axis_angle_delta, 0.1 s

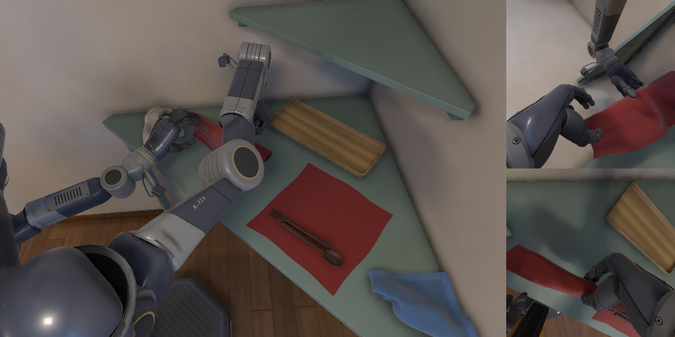R 555 36 122, -70 1 -71, 71 -1 -70, 17, tips 13 22 125, 25 53 126, 7 55 126, -10 43 56, -22 42 51. L 477 130 149, 87 0 -50, -50 0 -87, 50, tips 15 -14 124, 23 -79 126, 6 -80 125, -10 -41 66, -21 -39 60. Base. Camera 158 -403 776, 42 42 -81, 66 -75 -5

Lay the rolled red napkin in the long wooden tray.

right position: 0.0 0.0 0.0; gripper: 0.2; thumb: 0.3 2.1 -0.5; index: -0.3 -1.0 -0.4; middle: -0.1 -0.9 -0.4; ring: 0.0 0.0 0.0; little: 0.0 0.0 0.0
left position: 0.2 -0.5 0.0; gripper: 5.0; thumb: 0.0 0.0 0.0; index: 0.0 0.0 0.0; middle: 0.0 0.0 0.0; ring: 0.0 0.0 0.0; little: 0.0 0.1 0.0
base: 0.0 0.0 0.0
